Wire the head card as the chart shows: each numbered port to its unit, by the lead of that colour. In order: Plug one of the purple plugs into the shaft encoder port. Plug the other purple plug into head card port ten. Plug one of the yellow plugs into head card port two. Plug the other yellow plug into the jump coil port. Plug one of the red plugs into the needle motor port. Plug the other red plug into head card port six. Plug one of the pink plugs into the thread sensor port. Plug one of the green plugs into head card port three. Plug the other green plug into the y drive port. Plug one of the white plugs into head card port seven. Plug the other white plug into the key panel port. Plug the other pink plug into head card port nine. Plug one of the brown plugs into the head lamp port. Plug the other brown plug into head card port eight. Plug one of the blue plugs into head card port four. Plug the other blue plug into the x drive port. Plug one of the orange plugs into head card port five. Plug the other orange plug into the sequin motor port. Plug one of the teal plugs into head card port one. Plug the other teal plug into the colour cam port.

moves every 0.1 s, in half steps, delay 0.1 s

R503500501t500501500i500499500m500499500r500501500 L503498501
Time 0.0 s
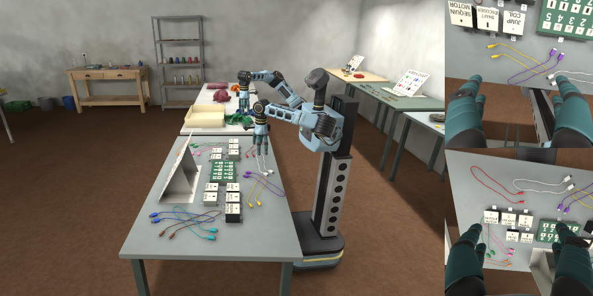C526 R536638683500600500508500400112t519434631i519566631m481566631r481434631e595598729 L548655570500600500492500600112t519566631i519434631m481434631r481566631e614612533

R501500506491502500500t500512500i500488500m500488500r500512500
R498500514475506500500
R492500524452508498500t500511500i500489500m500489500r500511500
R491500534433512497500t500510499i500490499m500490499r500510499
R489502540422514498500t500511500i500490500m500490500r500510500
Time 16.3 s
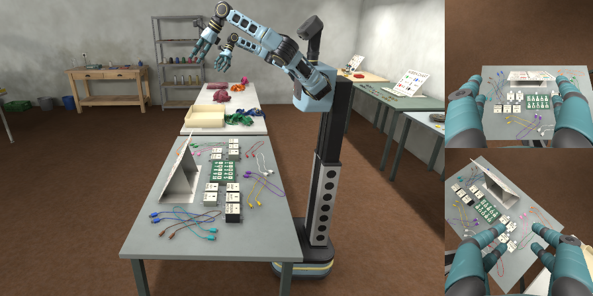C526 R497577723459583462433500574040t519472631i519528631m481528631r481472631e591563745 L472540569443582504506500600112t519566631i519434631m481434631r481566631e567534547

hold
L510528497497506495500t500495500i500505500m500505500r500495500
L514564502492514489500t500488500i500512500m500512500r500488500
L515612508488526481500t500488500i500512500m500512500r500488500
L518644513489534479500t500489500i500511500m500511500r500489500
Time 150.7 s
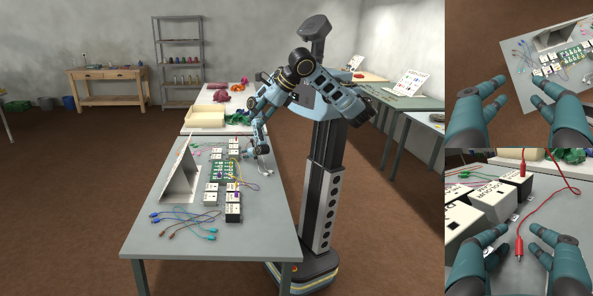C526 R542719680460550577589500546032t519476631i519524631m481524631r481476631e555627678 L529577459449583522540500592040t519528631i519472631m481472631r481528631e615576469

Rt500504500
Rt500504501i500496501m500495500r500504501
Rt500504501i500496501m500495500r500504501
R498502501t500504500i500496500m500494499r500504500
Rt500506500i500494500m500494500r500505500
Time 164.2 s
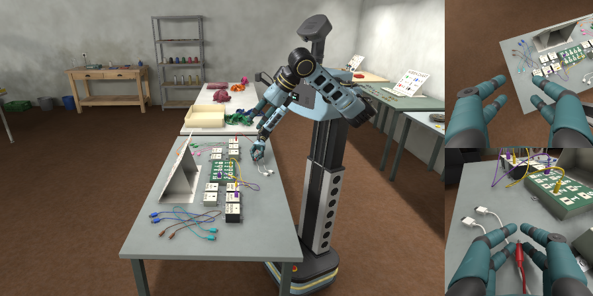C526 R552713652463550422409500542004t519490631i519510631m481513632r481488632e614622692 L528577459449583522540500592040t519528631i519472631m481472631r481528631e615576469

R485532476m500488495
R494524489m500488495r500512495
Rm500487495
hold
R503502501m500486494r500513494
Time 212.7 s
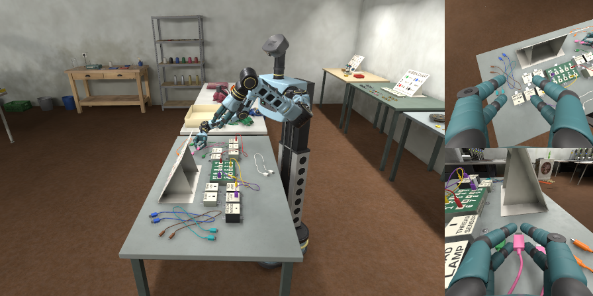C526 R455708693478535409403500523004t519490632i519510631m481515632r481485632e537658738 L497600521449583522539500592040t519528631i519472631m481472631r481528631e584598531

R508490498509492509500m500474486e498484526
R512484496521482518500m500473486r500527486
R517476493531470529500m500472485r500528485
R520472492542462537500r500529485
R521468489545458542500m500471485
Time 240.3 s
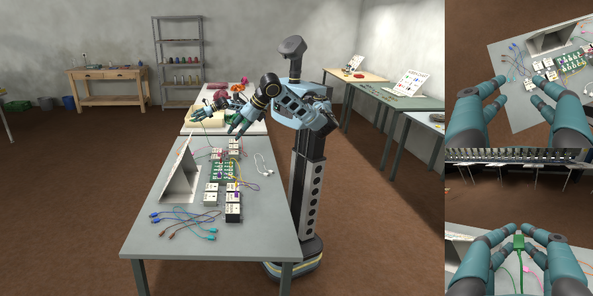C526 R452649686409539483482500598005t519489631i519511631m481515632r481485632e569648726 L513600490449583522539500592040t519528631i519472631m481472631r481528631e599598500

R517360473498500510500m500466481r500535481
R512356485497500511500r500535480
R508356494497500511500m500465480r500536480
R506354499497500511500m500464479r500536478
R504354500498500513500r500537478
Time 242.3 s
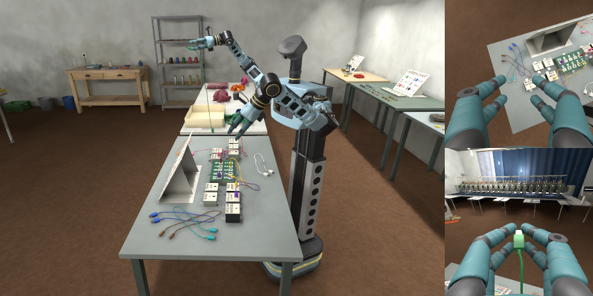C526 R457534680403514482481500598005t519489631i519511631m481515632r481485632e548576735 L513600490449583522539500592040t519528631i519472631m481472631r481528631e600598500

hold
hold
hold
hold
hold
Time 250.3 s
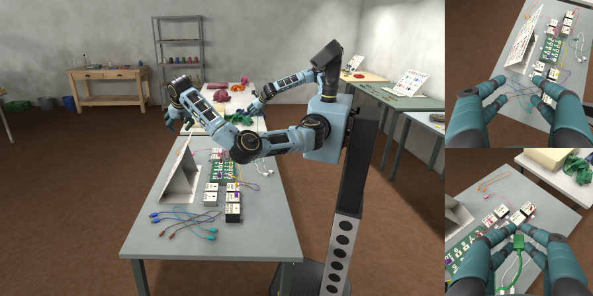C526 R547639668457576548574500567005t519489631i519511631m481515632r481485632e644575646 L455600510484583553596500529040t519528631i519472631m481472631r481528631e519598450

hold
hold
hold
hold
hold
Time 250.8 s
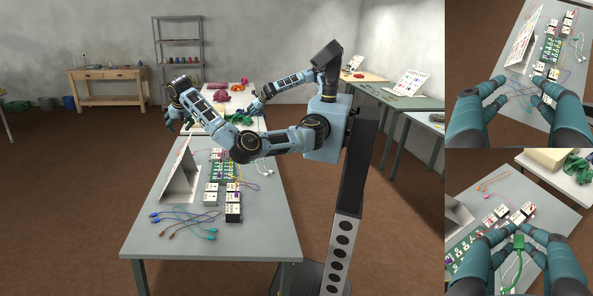C526 R547639668457577548574500567005t519489631i519511631m481515632r481485632e644575646 L455600510484583553596500529040t519528631i519472631m481472631r481528631e519598450

hold
hold
hold
hold
hold
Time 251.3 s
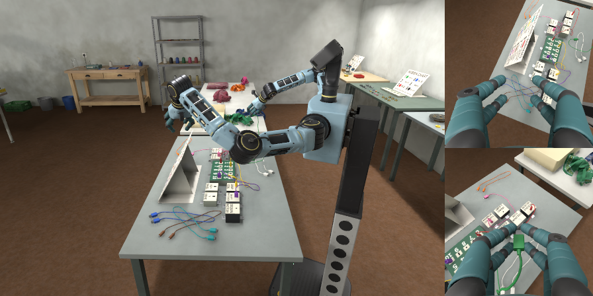C526 R547639668457577548574500567005t519489631i519511631m481515632r481485632e644575646 L455600510484583553596500529040t519528631i519472631m481472631r481528631e519598450

hold
hold
R502456499496500497500
R501416502492500493500
R500396504484500486500
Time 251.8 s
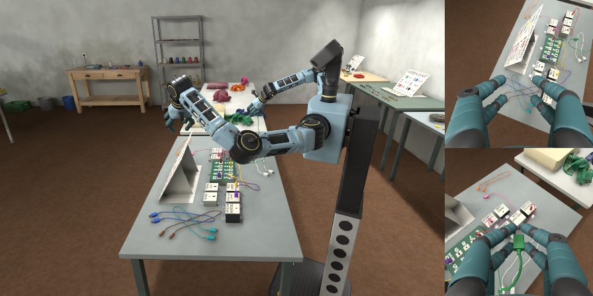C526 R547638668457577548574500567005t519489631i519511631m481515632r481485632e644574645 L455600510484583553596500529040t519528631i519472631m481472631r481528631e519598450

R497408504475500479500
R498440501479498482500
R497468499
hold
hold
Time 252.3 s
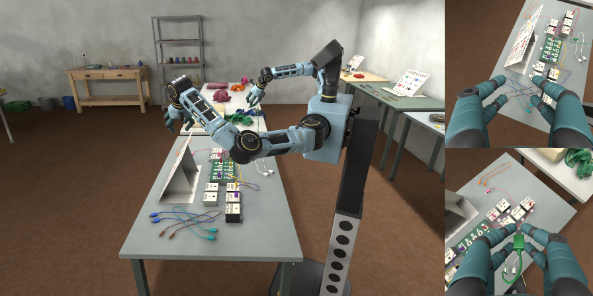C526 R546622669466586538574500567005t519489631i519511631m481515632r481485632e642568643 L455600509484583553596500529040t519528631i519472631m481472631r481528631e519598450

hold
hold
hold
hold
hold
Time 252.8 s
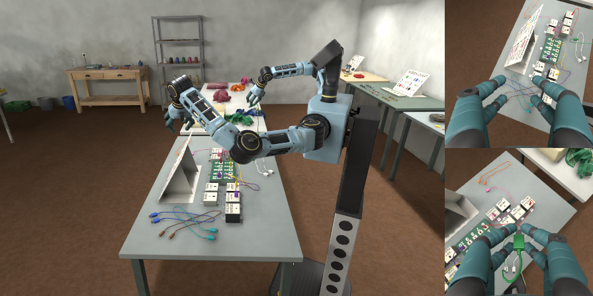C526 R546622669466586537574500567005t519489631i519511631m481515632r481485632e641568642 L455600510484583553596500529040t519528631i519472631m481472631r481528631e519598450

R503500501
hold
hold
hold
B505499500
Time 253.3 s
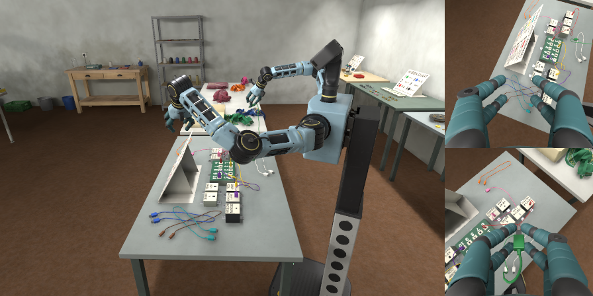C526 R546622669466586537574500567005t519489631i519511631m481515632r481485632e641568642 L455600510484583553596500529040t519528631i519472631m481472631r481528631e519598450

B514496500
B526493500
B536490500
B544488500
B549487501
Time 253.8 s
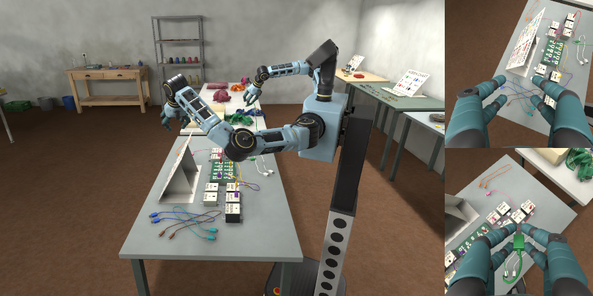C526 R540622674466586538574500567005t519489631i519511631m481515632r481485632e634568649 L449599515484583554596500529040t519528631i519472631m481472631r481528631e511598457

B551487501
B550487500
B546487500
B540489500
B531492501
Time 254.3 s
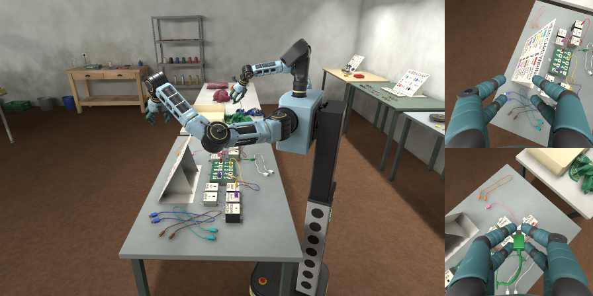C526 R520622693466586537574500567005t519489631i519511631m481515632r481485632e615568667 L429600534484583553596500529040t519528631i519472631m481472631r481528631e493598474

B521495500
R505496493500500500500 B510497500
R507494492
hold
hold
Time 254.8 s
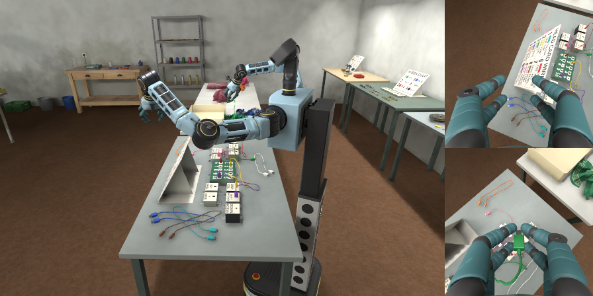C526 R512622700466587537574500568005t519489631i519511631m481515632r481485632e608568674 L422600541484583553596500529040t519528631i519472631m481472631r481528631e486598480

hold
hold
hold
hold
hold
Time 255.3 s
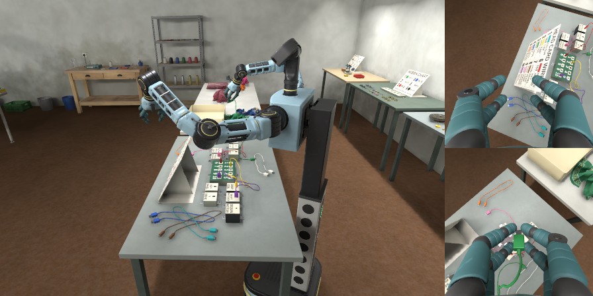C526 R512622700466587537574500568005t519489631i519511631m481515632r481485632e608568673 L421600541484583553596500529040t519528631i519472631m481472631r481528631e485598481

hold
hold
hold
hold
hold
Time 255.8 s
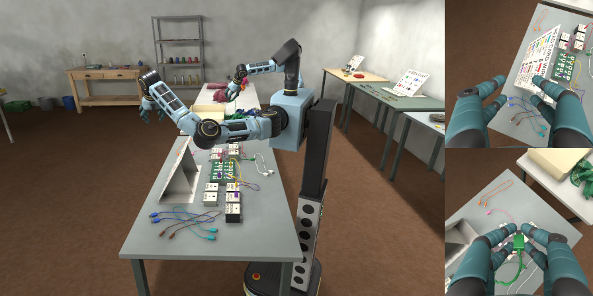C526 R513622700466587537574500568005t519489631i519511631m481515632r481485632e608568673 L422600540484583553596500529040t519528631i519472631m481472631r481528631e486598480

Re495488494
Re491470482
Re487452471
R503498496500498500500e484446465
R500498475502490499500e491456471
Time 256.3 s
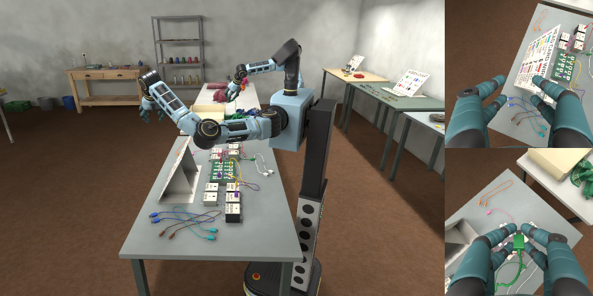C526 R513622699466587537574500568005t519489631i519511631m481515632r481485632e607564671 L422600540484583553596500529040t519528631i519472631m481472631r481528631e486598480

R497498447504476500500
R497498411502458508500
R498498388498446517500
R502498388488446533500
R506498404477454546500
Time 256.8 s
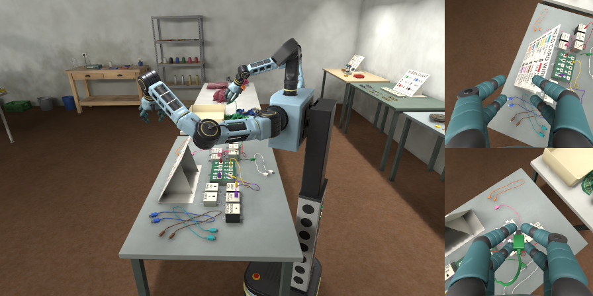C526 R511622688457585531560501580005t519489631i519511631m481515632r481485632e611560668 L422600540484583553596500529040t519528631i519472631m481472631r481528631e486598480

R508500428465468554500
R511502447454480555500
R504504444451484548500e564654523
R498504431452480538500e539586505
R492502412468466521500e504564507
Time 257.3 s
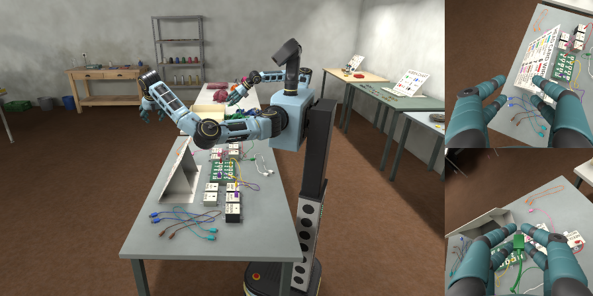C526 R512622673426568501534537586005t519489631i519511631m481515632r481485632e629588676 L422600540484583553596500529040t519528631i519472631m481472631r481528631e485598481

R491498396493452504500e462634522
R489496388516442492500e409674529
R490496390532436488500e379664523
R488502396541436488500
R489510397544436488500
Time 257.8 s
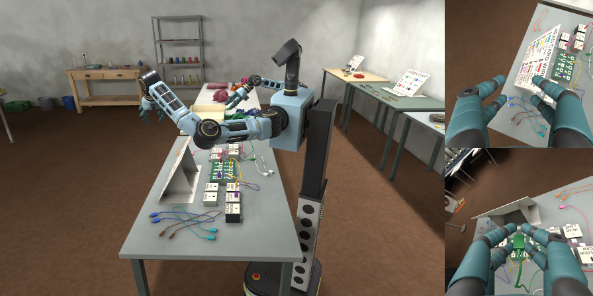C526 R510622652428564473505543590005t519489631i519511631m481515632r481485632e621611679 L422600540484583553596500529040t519528631i519472631m481472631r481528631e485598481

R492524403547438487500
R495538412548440484500
R496556428550444483500e401510493
R497572443551446480500
R499586455552446479500
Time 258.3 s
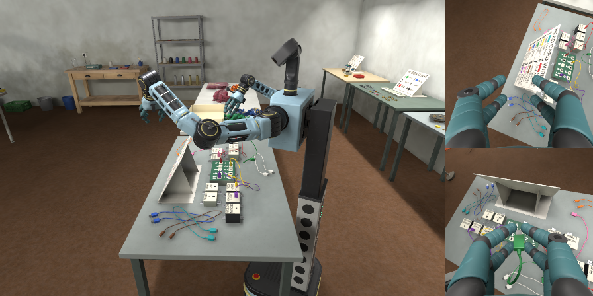C526 R508628633448580470466513593005t519489631i519511631m481515632r481485632e597621679 L422600540484583553596500529040t519528631i519472631m481472631r481528631e486598480

R500592462551448478500
R502594465551448478500
R503594467551446476500
R504594469550446474500
R504596469549446472500
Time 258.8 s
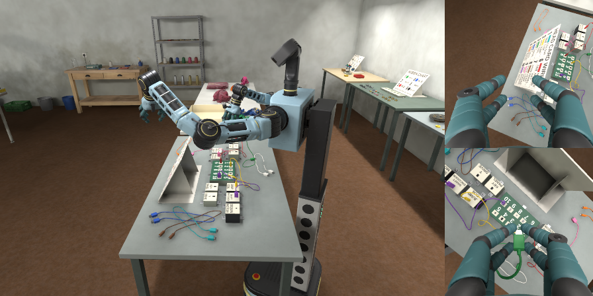C526 R508647625470595487434490574005t519489631i519511631m481515632r481485632e582623675 L422600540484583553596500529040t519528631i519472631m481472631r481528631e485598480

R505596470547446473500
R505598470547446473500e429498460
R508600471547446473500e431494459
R510604472547446473500e430492453
R512612471544446472500e429494447
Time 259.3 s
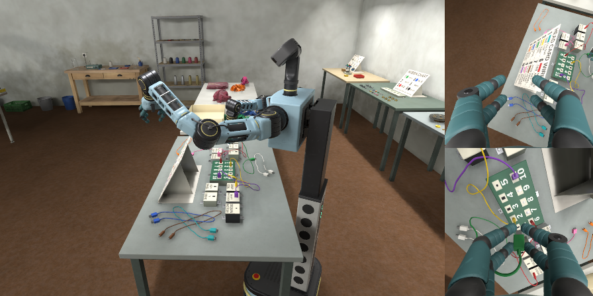C526 R509668619490599513409486539005t519489631i519511631m481515632r481485632e567624667 L422600540484583553596500529040t519528631i519472631m481472631r481528631e486598480

R510620472543446471500
R507616474532460474500
R504602478518478482500
R503570485504494491500
R504538491
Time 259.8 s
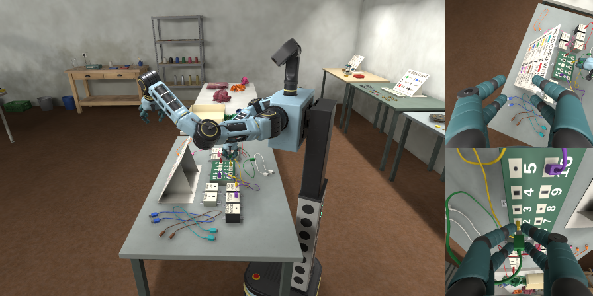C526 R510691614501592538400499505005t519489631i519511631m481515632r481485632e554626654 L422600540484583553596500529040t519528631i519472631m481472631r481528631e486598480

hold
hold
hold
hold
R502518499500502500500
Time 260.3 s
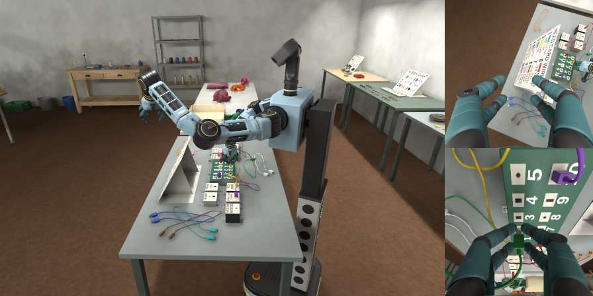C526 R510696613502593538400500505005t519489631i519511631m481515632r481485632e554628653 L422600540484583553596500529040t519528631i519472631m481472631r481528631e486598480

R502536499
R504552500500502500500
R504552500498502501500
R504542500
R503526501
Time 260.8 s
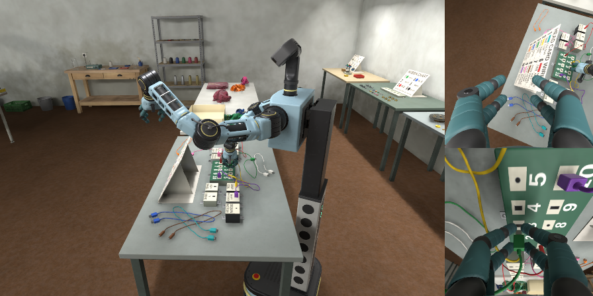C526 R510704613503593537400500506005t519489631i519511631m481515632r481485632e554631651 L422600540484583553596500529040t519528631i519472631m481472631r481528631e486598480

R503514501
R503510501
R502508499
R502506499498500501500
R504502498485500501500
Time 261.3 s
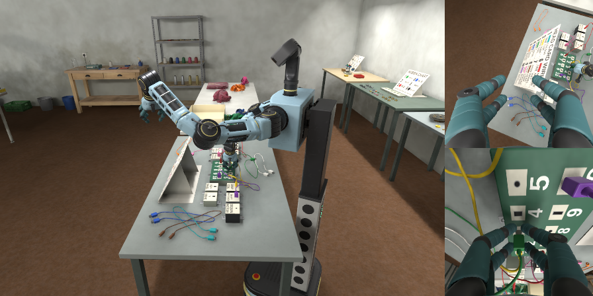C526 R510707613502593537400500507005t519489631i519511631m481515632r481485632e554633650 L422600540484583553596500529040t519528631i519472631m481472631r481528631e486598480

R504500500470500502500
R503498501456500503500
R504498503454500504500
R503498501465500502500
hold
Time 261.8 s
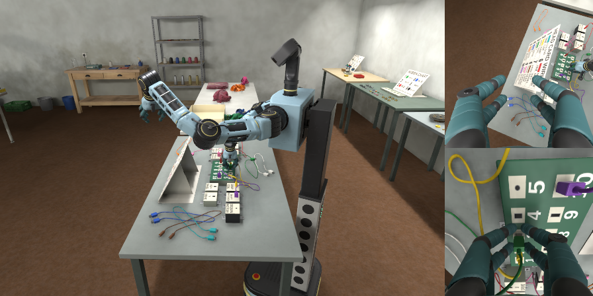C526 R510707612501599516400500506005t519489631i519511631m481515632r481485632e560632656 L422600540484583553596500529040t519528631i519472631m481472631r481528631e485598480

R502500499491500500500
hold
hold
hold
hold
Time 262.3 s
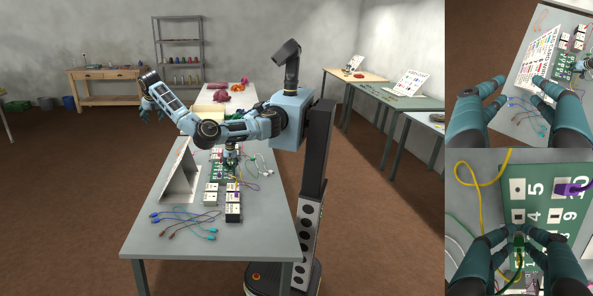C526 R510707612501599511400500507005t519489631i519511631m481515632r481485632e562632659 L422600540484583553596500529040t519528631i519472631m481472631r481528631e486598480

hold
R503506496
R502510495
R502514495
R503518496
R504520498
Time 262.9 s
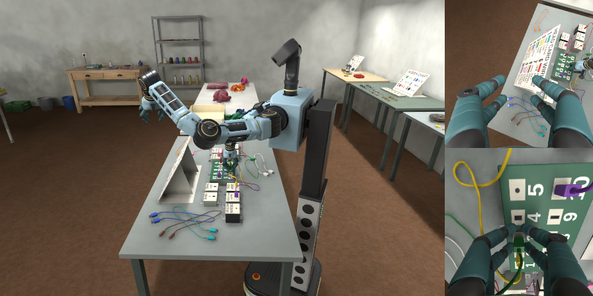C526 R510708612501599511400500507005t519489631i519511631m481515632r481485632e562633658 L422600540484583553596500529040t519528631i519472631m481472631r481528631e486598480

R504522498
hold
hold
hold
hold
